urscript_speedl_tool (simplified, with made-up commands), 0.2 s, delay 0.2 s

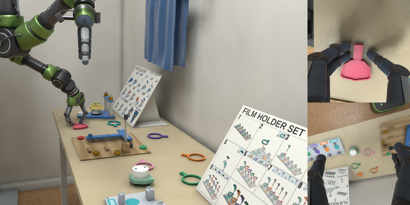R -206 89 1012, -1 100 0, -21 -1 98, 126, tips 0 -75 146, 12 74 147, -12 74 147. L -380 470 1620, -1 100 -1, 83 1 55, 30, tips 0 24 145, 12 -23 146, -12 -23 147. Base. Camera 481, 1 22 98, 100 -3 0

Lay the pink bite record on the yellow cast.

right: speedl(in_tool([0.000, 0.000, 0.000, 0.00, 0.00, 0.00]), a=5)
right: rq_move(0)
right: set_thumb([0.000, 0.000, 0.000])
right: set_index([0.000, 0.000, 0.000])
right: set_middle([0.000, 0.000, 0.000])
left: speedl(in_tool([0.000, 0.000, 0.000, 0.00, 0.00, 0.00]), a=5)
left: rq_move(211)
left: set_thumb([0.000, -0.022, 0.004])
left: set_index([0.000, 0.022, 0.005])
left: set_middle([0.000, 0.025, 0.002])
set_base([0.000, 0.000, 0.00])
